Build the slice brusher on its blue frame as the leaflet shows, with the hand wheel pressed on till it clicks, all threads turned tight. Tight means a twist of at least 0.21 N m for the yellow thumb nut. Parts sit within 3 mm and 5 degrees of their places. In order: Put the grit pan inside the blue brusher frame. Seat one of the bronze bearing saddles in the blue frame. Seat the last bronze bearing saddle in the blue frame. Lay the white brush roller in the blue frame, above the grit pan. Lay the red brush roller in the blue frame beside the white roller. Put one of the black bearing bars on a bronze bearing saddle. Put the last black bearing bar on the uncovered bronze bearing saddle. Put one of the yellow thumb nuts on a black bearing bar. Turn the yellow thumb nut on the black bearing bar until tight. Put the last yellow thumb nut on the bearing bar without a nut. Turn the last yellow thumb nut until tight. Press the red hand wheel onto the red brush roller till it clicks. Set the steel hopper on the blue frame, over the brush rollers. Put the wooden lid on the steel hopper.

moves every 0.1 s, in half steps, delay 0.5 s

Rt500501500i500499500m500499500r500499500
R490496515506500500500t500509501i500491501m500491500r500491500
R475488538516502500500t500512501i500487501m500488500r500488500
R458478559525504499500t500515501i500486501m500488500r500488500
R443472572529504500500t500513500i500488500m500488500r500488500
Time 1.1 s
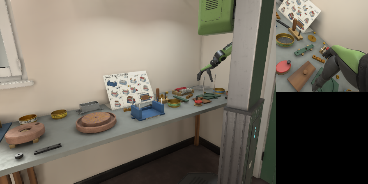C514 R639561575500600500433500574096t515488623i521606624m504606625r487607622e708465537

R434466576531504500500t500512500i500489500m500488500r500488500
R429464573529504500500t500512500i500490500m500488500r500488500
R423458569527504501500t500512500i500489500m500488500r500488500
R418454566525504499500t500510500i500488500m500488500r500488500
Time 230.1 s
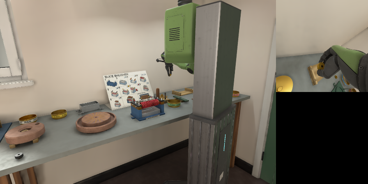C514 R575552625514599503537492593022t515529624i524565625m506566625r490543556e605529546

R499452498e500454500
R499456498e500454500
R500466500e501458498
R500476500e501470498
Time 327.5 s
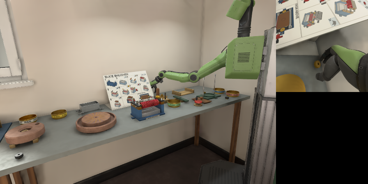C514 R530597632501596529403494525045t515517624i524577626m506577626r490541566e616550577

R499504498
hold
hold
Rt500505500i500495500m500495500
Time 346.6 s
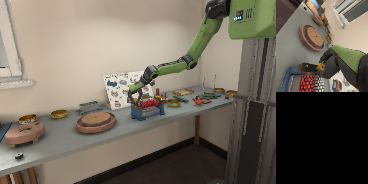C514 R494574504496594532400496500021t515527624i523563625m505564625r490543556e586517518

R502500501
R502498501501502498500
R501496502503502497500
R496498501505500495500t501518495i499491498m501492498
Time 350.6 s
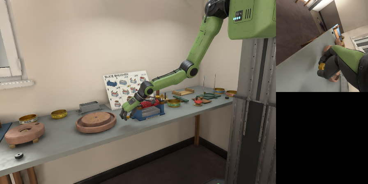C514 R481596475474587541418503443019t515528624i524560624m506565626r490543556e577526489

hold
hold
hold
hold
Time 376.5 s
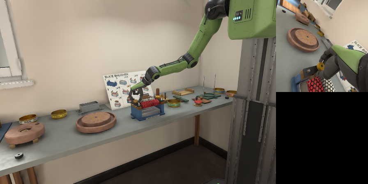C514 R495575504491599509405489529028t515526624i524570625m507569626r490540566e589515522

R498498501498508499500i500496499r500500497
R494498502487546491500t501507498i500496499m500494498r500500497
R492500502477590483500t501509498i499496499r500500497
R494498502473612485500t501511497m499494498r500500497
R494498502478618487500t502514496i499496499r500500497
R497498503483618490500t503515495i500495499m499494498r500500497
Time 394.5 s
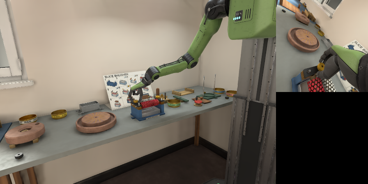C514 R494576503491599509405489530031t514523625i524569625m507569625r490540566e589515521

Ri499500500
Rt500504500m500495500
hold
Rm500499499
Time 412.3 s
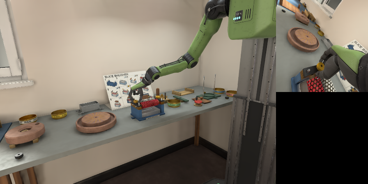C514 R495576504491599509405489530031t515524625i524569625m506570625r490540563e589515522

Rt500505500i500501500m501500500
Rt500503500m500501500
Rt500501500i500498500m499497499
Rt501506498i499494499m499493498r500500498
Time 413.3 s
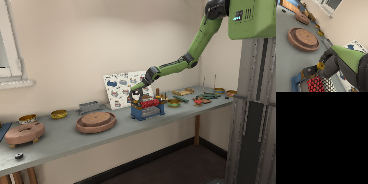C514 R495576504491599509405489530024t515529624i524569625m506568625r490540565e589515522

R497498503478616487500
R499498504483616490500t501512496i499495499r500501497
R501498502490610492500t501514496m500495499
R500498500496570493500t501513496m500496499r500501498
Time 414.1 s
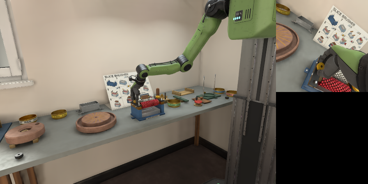C514 R494576504501599489478511597023t515529624i523567625m506566624r490541558e569518503

R500500500500498500500t500503499i500499500m500499499
R500500500500496500500t500499500i500501501m500501500r500499501
R499498498500492500500t500498500i500503500m500503500
R499498498501484502500t500498500i500503500m500504500
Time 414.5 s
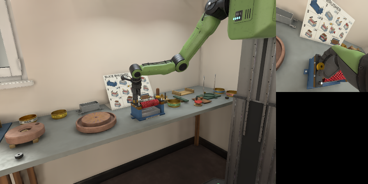C514 R494576504501599488500512599023t515528624i524567625m506566625r490542556e566517500

R500500500503450503500
R501502498508412506500i499500500m500501500
R505502496513392509500t500499500m500499500r500500501
R505500495520388511500t500499500r500500502
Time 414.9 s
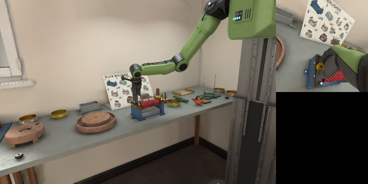C514 R494576504501599488498512599025t515527624i524567625m506566625r490543556e567517501

R505502495525388514500r500499505
R505502495526396518500
R505502495516432514500i501500500r500499503
R503502497506472507500
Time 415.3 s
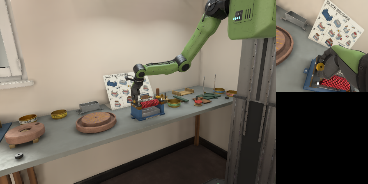C514 R494576504503600493456508589030t515525624i524570625m506570625r490542557e577519510

hold
R499500498i500499500m500501500
Rm500501501
Rt500504500i499496500r500500504
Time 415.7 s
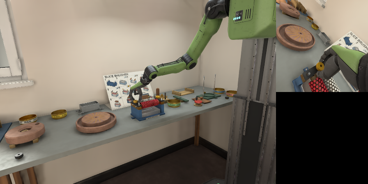C514 R495576504493599509407490535030t515524624i523570625m506569625r490541561e589515522

R500500500t500505500i500495500
Rt500505500i499500500
Rt500504500i500501500r500500501
Rt500503499i499497499m500498499
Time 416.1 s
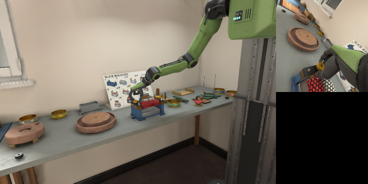C514 R495576504491599509405489530030t515524624i524570625m506569625r490541562e589515522

Rt501508497i499492498m500495498r500500498
Rt501511497i499491498m500493498r500500497
Rt501508498i499492499m500495499
R500498500499508498500t501510498r500500497
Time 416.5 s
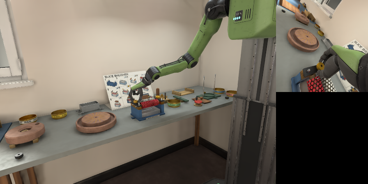C514 R495576504491599509405489530026t515528625i524569626m506570626r490541566e589515522

R496498501487546491500r500500497
R494500500477588483500i499493498
R492500502472612483500t501512497i499493498r500501497
R494500502477616485500
R497500503483618490500t503514496m500496499r500501497
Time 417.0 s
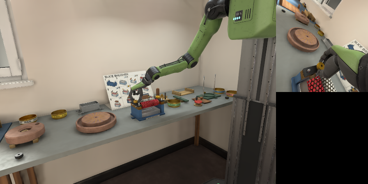C514 R495576504491599509405489530023t515529624i524568626m506568625r490541563e589515522

R499500502490610492500t504516495i499493498m500495498
R500500500496570495500r500501498
R499500498499528496500t505517495
Rr500501499
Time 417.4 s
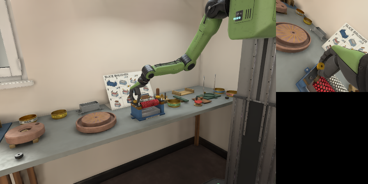C514 R494576504501600497432503574023t513529624i524566625m506567625r490541560e580518512

Rt504511497i499495499m500497500
R499500498m500498500
hold
Rt501506499i499497500m500499500
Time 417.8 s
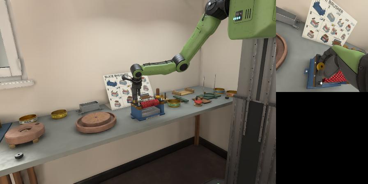C514 R494576504501599488497512599022t513529624i524566625m506567624r490542557e567517501

R499500498500498500500t499500500i500499500m500500499
R499500498500494500500t500499500i500501500m500501500
R499502498500492500500t500498500i500503500m500503500
R499502498501468502500
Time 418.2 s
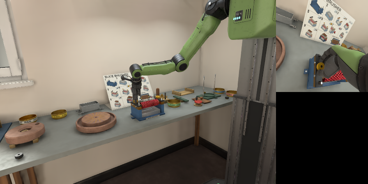C514 R494576504501599488499512599023t515529624i524566625m506567625r490543556e566517500

R499500498504430505500
R501500498510400508500t500497500i500499500r500499501
R505500496517390510500i500499500m500498500r500499503
R505502496522388513500m500499500r500499505
R505502495526388518500i500501500r500498506
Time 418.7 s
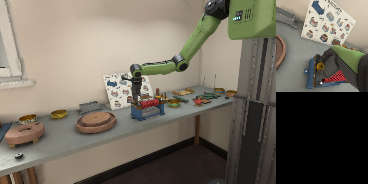C514 R494576504502599488494512599027t514526625i524569625m506569625r490543556e568518502

R505502495521412515500r500499505
R505502495511454509500r500499504
hold
R499502498500500500500t501500500
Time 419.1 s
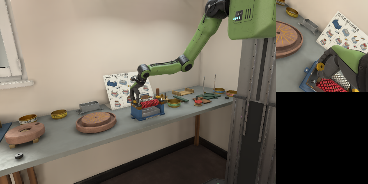C514 R494576504503600496439505579030t514524625i524569625m506570625r490542557e579518511

hold
Rm501500501
Rt500506500i500495500m500496501r500500501
hold
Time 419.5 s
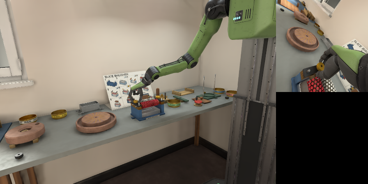C514 R495576504491599509405489530031t514524625i524570625m506569625r490541564e589515522

Rt500506500i500495500m500499500r500500501
Rt500503499i499498499m500497499
Rt501509497i499495498m500494497r500500499
Rt501513496i499493498m500492497r500500497
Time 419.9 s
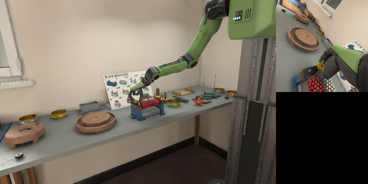C514 R494576504491599509405489530031t515524625i524570625m506570625r490540565e589515521

R499498502493524496500t501512497
R497498503482570488500r500500497
R495498504475604484500r500500497
R497498503475616484500
R499498502480616489500t501513497r500500497
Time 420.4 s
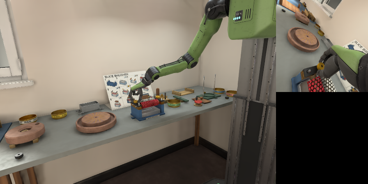C514 R494576504491599509405489530024t515528624i524567625m506568626r490540566e589515521

R499498502487616491500t502515496
R500498500494592493500t502517495i498494498m499493498r500501497
R501498498499548496500t502518494
R501498498499514498500m500492498r500501498
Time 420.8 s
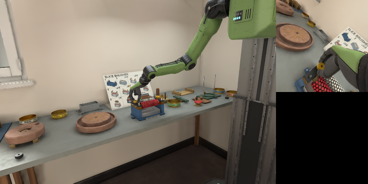C514 R494576504500600500425500566023t515528624i524566625m506567625r490540562e582518514

Ri499493499r500501499
hold
R499500498500498500500t500509498i499496499m500496499
R499500498500496500500t499500500i500500499m499500500r500499501
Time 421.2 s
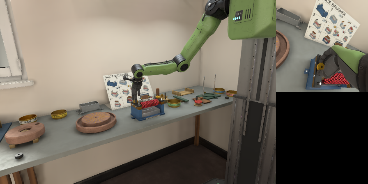C514 R494576504501599488498512599023t515528625i524565625m506567625r490541558e566517500

R499500498500494500500t500499500i500502500m499502500
R501500498500492500500t500498500i500503500m500503500
R501500498501468502500i500503500m500503500
R499500498504428505500
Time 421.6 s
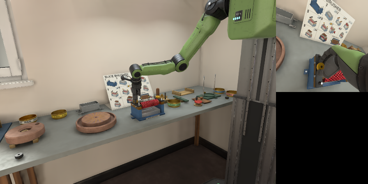C514 R494576504501599488500512599023t516528624i524566625m506566625r490542557e566517500

R501500498510400508500m500499500
R503500497515390510500t499498500i500499500m500499500r500500503
R505502495522388513500i500499500r500499505
R505502495525388516500r500499505
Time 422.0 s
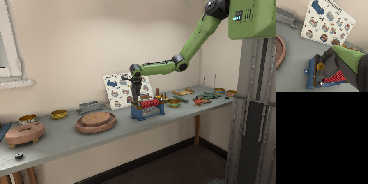C514 R494576504502599488494512599028t516526625i524568625m506569625r490541557e568518502

R505502495523412517500i500501500r500500504
R503502497511454509500
R501502498
hold
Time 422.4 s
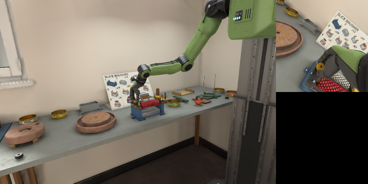C514 R494576504502600498431502573030t515525625i524569625m506569625r490541559e582518514

hold
hold
R500500500500500500500t500505499i500497500m501496500r500500502
Rt500506499
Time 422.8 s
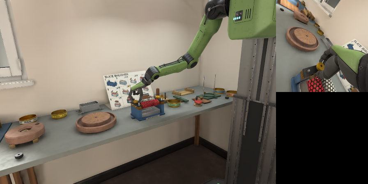C514 R495576504492599509405489530031t515524625i524570625m506569625r490541564e589515522

R500498500t500505500i500496500m501500500
Rt500499500i500501500m500499500
R502500499t501505499i499498500m499496499r500500499
Rt501512497i499495499m499492498r500500497
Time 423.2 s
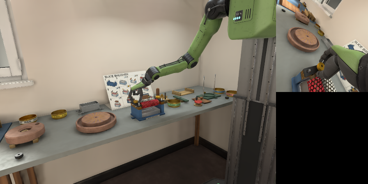C514 R495576504492599509405489530030t515525625i524570625m506569625r490541564e589515522

R500500500498508499500t501511497m500493498
R497498503487546491500t501511497i499494498m500493497r500500497
R495498504477588485500m500492497r500500497
R495498504475612484500t500512497i499494499
R497498503478618487500m500494498r500500497
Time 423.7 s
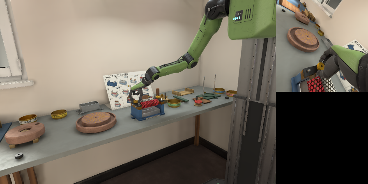C514 R494576504491599509405489530026t515528624i524569625m506568626r490541566e589515522

R499496502483618490500t501515496i499494499
R500498500490610492500t502517495m500493499r500501497
R499498498496570495500t502518495r500501497
R499498498499528496500
